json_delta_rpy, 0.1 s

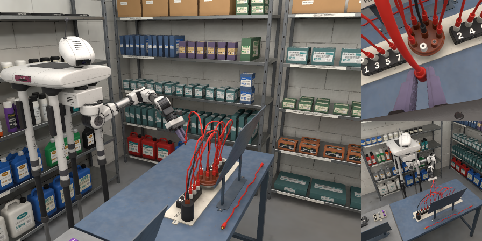R 785 111 229, 61 -7 -79, -14 -99 -1, 15. Base. Camera 1479 -1237 835, -45 84 -31, 88 47 -1

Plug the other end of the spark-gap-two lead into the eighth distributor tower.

{"arm": {"position": {"x": 12.0, "y": -13.0, "z": -14.6}, "rotation": {"roll": -0.4, "pitch": -1.7, "yaw": 1.9}, "grip": 0.00}}
